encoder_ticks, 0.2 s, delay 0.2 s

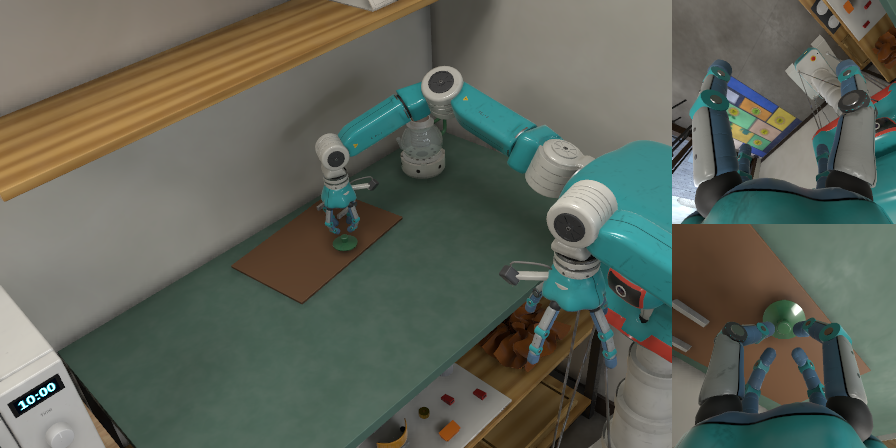R joints 101 107 -126 80 -67 69 146, 320 -692 76, -1 -1 -100, 96 27 -1, 32, tips 0 -23 123, 22 0 123, 0 22 123, -22 0 123. L joints 113 39 -63 84 -65 109 -14, 412 71 344, 0 0 -100, 0 -100 0, 126, tips 0 73 123, 73 0 123, 0 -73 123, -73 0 123. Torso joints 427. Base. Camera 1034 529 1109, -40 -70 -59, -82 56 -12
3195,3271,615,2953,1283,2830,3706,32,0,-23,123,22,0,123,0,22,123,-22,0,123,3333,2494,1331,2999,1308,3286,1886,126,0,73,123,73,0,123,0,-73,123,-73,0,123,427,0,0,2048

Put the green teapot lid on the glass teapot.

3137,3239,594,2945,1322,2754,3690,32,0,-23,123,23,0,123,0,22,123,-23,0,123,3333,2494,1332,2999,1308,3286,1886,126,0,73,123,73,0,123,0,-73,123,-73,0,123,427,0,0,2048
